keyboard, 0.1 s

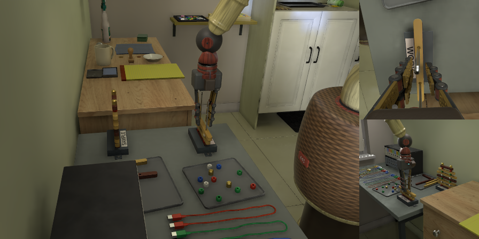R 99 509 979, 0 100 0, -98 1 -20, 26. Base. Camera 1384, 1 46 89, 100 -3 0

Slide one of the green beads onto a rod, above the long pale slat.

> r20
